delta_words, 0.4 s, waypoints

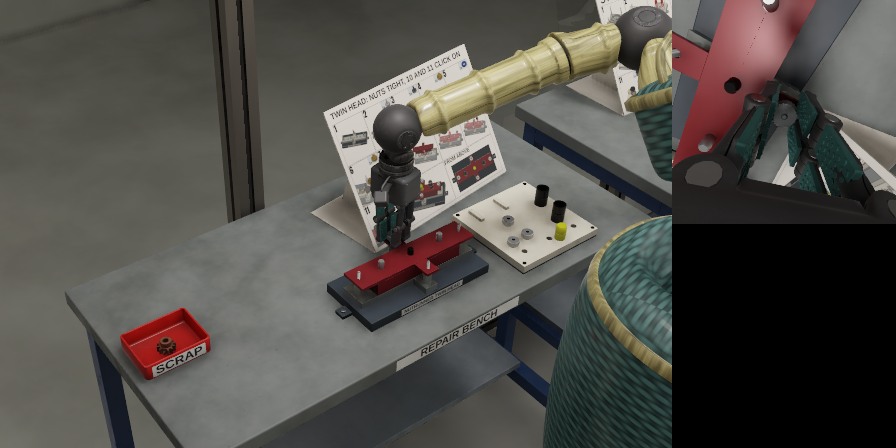R 110 1121 1454, 1 100 0, -76 0 65, 20. Base. Camera 1211, 0 60 80, 100 0 0

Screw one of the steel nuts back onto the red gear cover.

R up 2 near 1 open 18 B500500500
